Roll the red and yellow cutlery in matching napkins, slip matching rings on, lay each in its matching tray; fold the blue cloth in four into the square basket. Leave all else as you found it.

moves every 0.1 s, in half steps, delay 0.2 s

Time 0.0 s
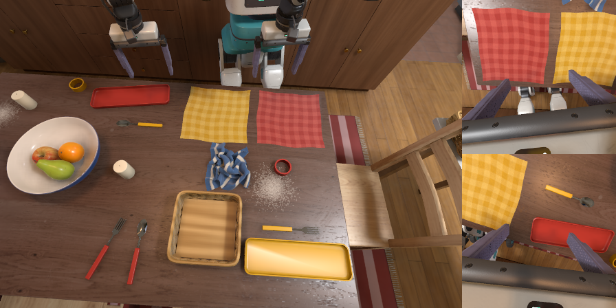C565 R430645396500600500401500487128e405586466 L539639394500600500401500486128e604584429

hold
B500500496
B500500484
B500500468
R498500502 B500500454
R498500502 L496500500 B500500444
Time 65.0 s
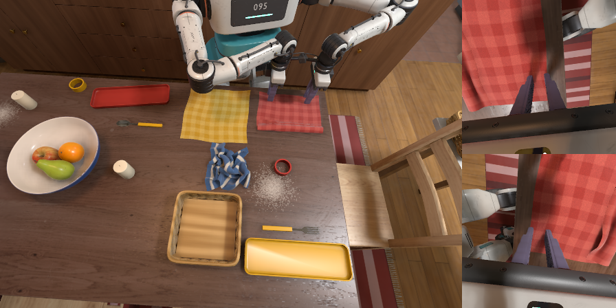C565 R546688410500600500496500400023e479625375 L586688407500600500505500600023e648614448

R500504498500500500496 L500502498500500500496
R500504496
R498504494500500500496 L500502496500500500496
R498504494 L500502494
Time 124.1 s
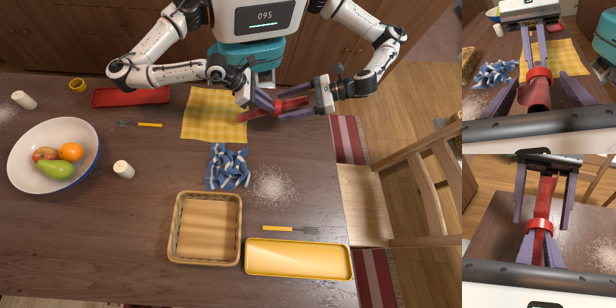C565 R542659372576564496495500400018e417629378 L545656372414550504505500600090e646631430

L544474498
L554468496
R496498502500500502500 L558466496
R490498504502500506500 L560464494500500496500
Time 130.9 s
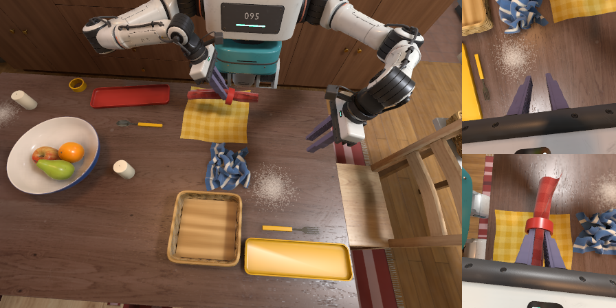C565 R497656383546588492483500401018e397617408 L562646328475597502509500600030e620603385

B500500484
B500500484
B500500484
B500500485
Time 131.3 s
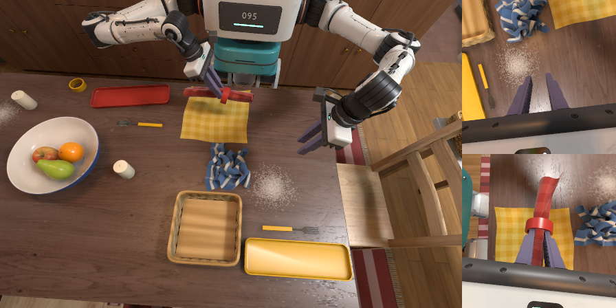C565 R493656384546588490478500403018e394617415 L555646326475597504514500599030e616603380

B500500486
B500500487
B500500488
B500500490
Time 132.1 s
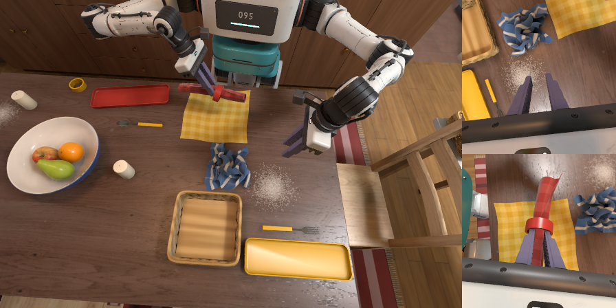C565 R487656387545588486470500405018e390617425 L544646323475597506522500598030e609603372

B500500499
B500500498
B500500495
B500500493
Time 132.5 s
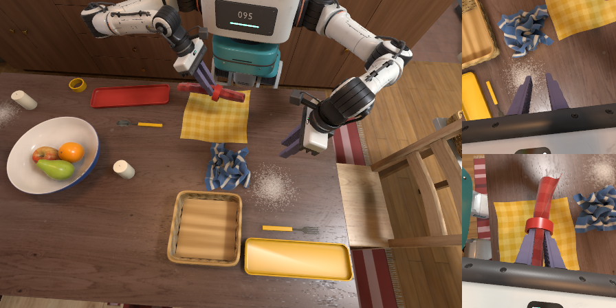C565 R486656387545588486469500405018e390617426 L543646323475597506523500597030e608603371

B500500490
B500500488
B500500487
B500500485
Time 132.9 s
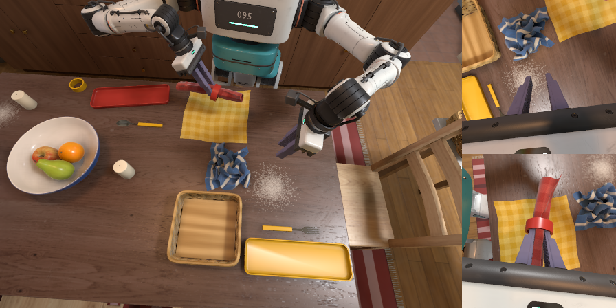C565 R484656388545588485467500406018e389617429 L540646322475597506525500597030e606603370

B500500484
B500500484
B500500484
B500500485
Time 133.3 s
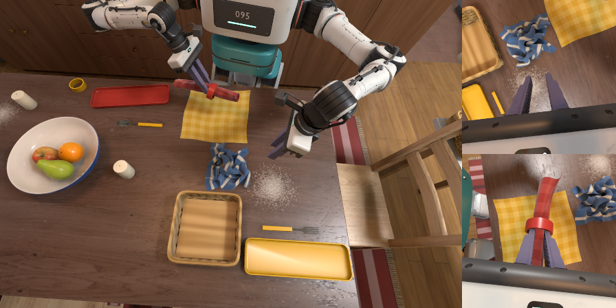C565 R481656389544588483463500407018e387617435 L533646322476597507529500596030e602603366

B500500486
B500500487
B500500489
B500500492
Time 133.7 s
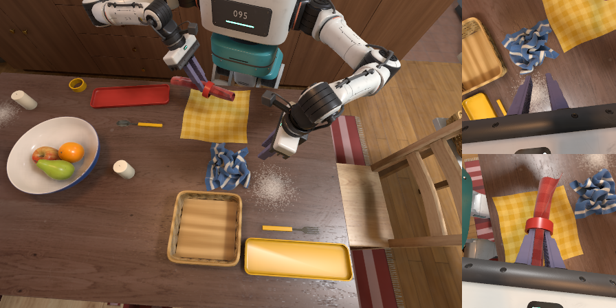C565 R477656391543588480458500409018e386617441 L526646321476597509534500594030e597603362

B500500495
B500500497
hold
hold
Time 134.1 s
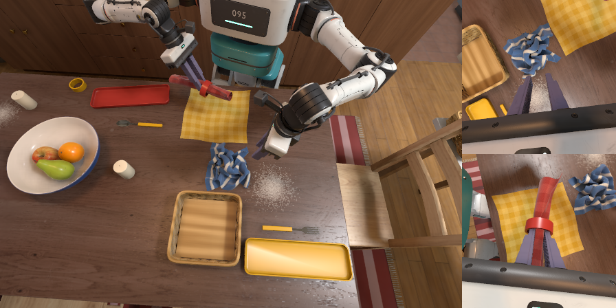C565 R475656392542588479456500410018e386617445 L522646321476597509536500593030e594603360

hold
R492500502500498500500
R480502503500496500500
R464502507500494502500
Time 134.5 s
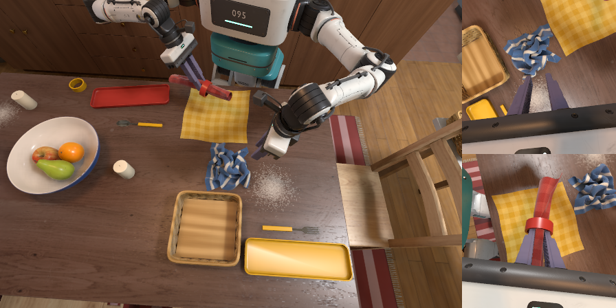C565 R475656393542588479456500410018e386617445 L522646321476597509536500593030e594603360

R448502508500490504500
R438504509502486504500
R431506511502486502500
R429506511500486504500
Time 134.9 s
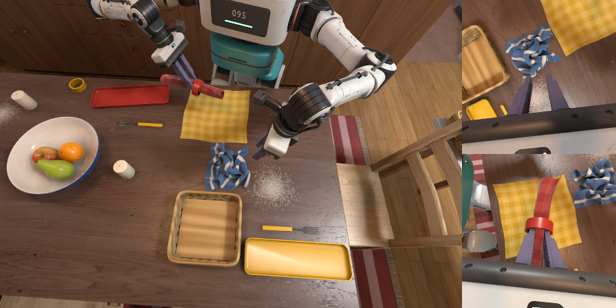C565 R466656394542589482462499408018e383618452 L522646321476597509536500593030e594603360

R429506511500486504500
R429504511502486504500
R429504511502486504500
R429506511500486504500
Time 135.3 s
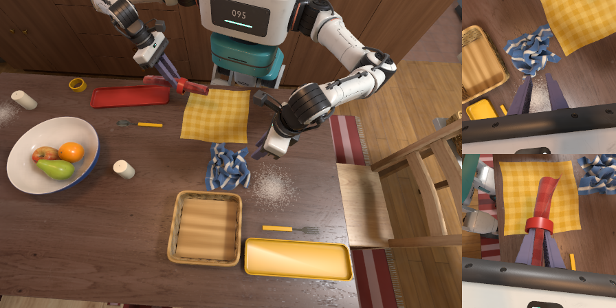C565 R450658396542590487472499404018e381618463 L522646321476597509536500593030e594603360

R429506511500486504500
R429506511502486504500
R429504511502486506500
R429504511500486506500
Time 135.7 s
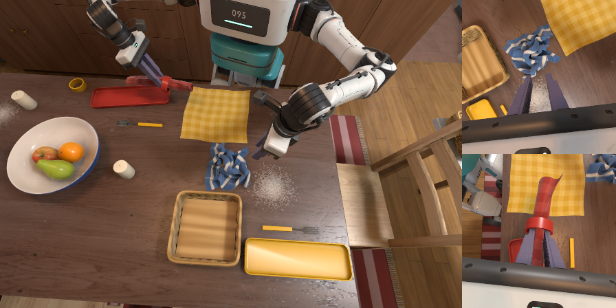C565 R434659399541591492483499401018e380618471 L522646321476597509536500593030e594603360

R429506511500486504500
R429510513502486504500e500494510
R431514513502486504500e500494510
R433520511500486504500
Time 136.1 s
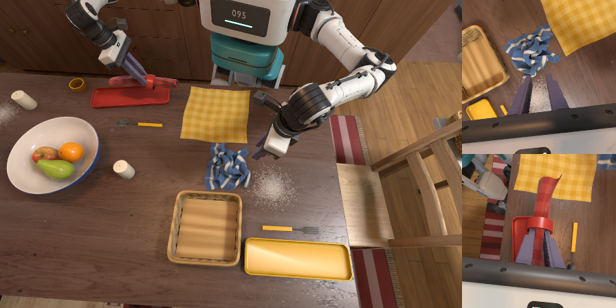C565 R418660402539592497494500400018e380618475 L522646321476597509536500593030e594603360

R437526511500488506500
R443530514500490506500
R449528512500490504500
R464522509500492504500
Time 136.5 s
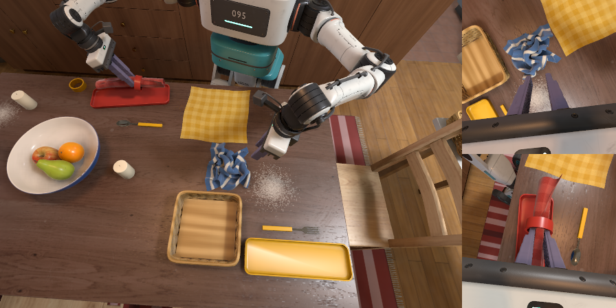C565 R404665404536593501504500400018e380617477 L522646321476597509536500593030e594604360

R480512505
R490504502
hold
hold
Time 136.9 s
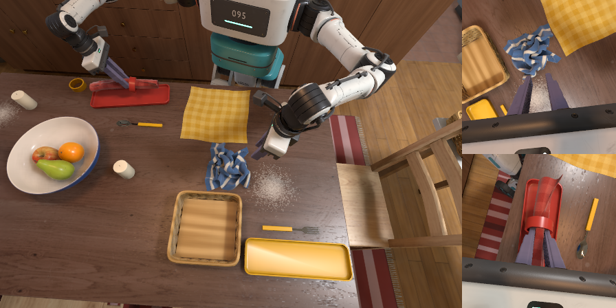C565 R397669406534594503509500400018e381618478 L522646321476597509536500593030e594604360

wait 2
R500502500
R500506500
R500512500
R500518500
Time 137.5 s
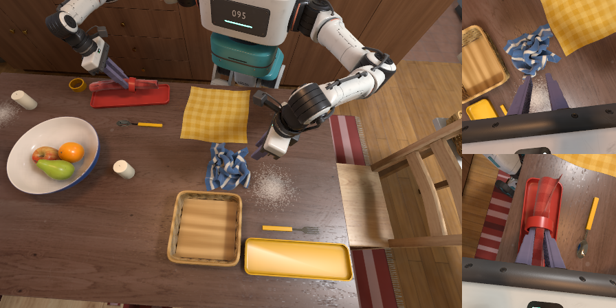C565 R397670406534594503509500400018e381618478 L522646321476597509536500593030e594604360

R500522498
R500524498
R500526498
R500526500
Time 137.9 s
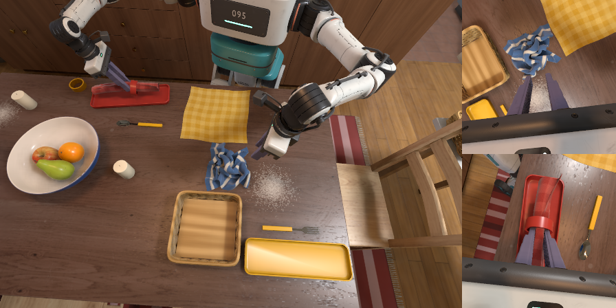C565 R397674406534594503509500400018e381619478 L522646321476597509537500593030e594604360

R500526498
R500526498
R500524498
R498520500
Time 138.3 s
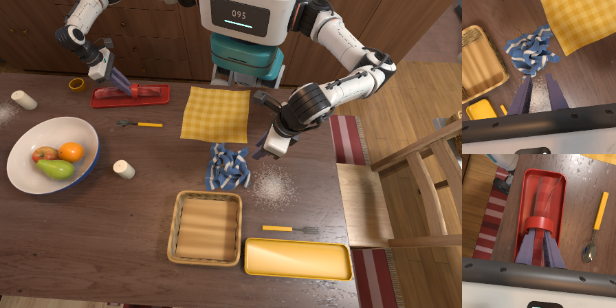C565 R397680406534594503509500400018e381620479 L522646321476597509537500593030e594604360

R498514500
R502510500
R502508500
hold
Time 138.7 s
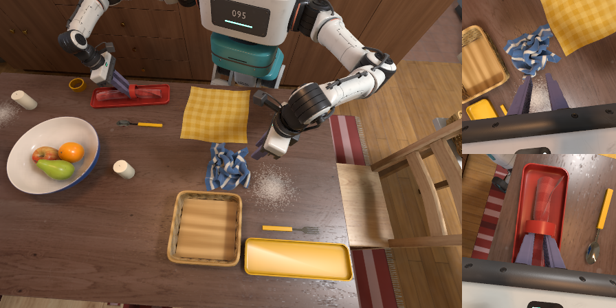C565 R396683405534594503508500400018e381621478 L522646321476597509537500593030e594603360

hold
R502502500
R502498500500500500512
R500496500
R496498500500500500524
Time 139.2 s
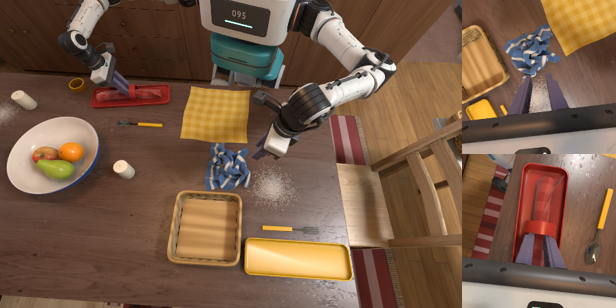C565 R396684405534594503509500400018e381621478 L522646321476597509536500593030e594604360

R496498500
R496498500
hold
R498500500
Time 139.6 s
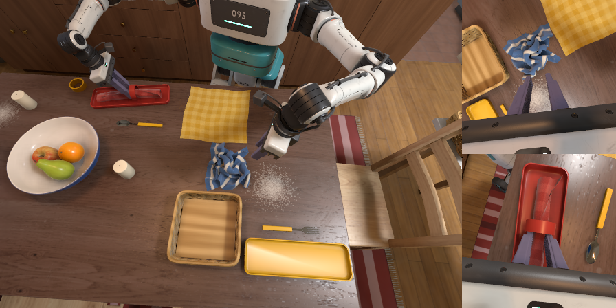C565 R396683405534594503509500400025e381621478 L522646321476597509536500593030e594604360

R498500500
hold
hold
hold
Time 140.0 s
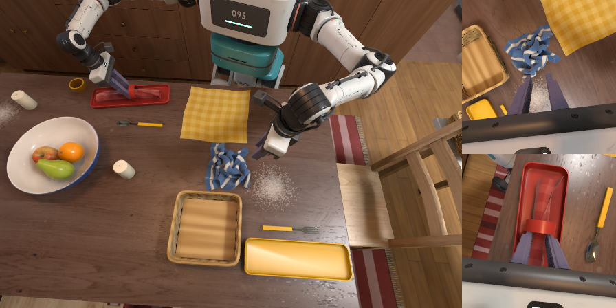C565 R395683405534594503509500400027e381621478 L522646321476597509536500593030e594603360

hold
R498494500
R496488500
R492478500
R490470500
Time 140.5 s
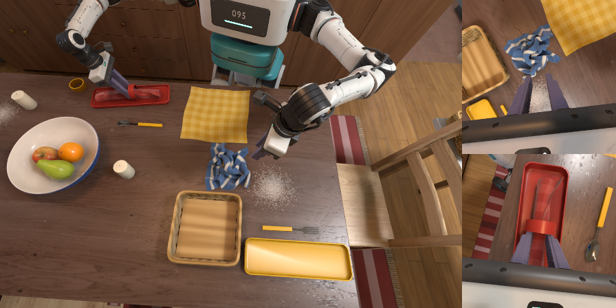C565 R395682405534594503509500400027e381621478 L522646321476597509537500593030e594604360

R488462500
R486456497
R484454497
R484456499
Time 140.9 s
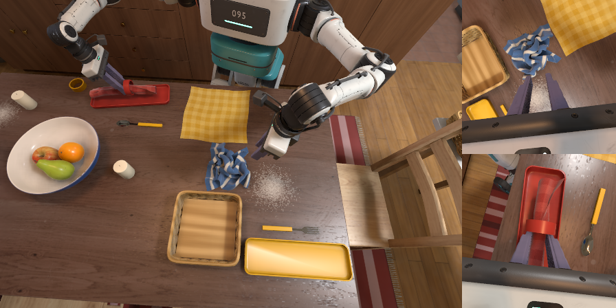C565 R392675405534594502508500400028e381620478 L522646321476597509537500593030e594604360

R486460499
R488466500e498488490
R492476500
R496486500
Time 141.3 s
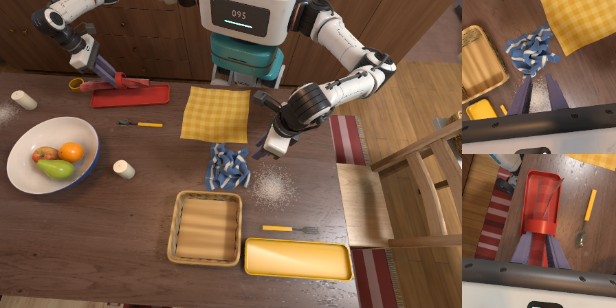C565 R389666405534594502508500400028e380618476 L522646321476597509537500593030e594604360

hold
R498498500
hold
hold
hold
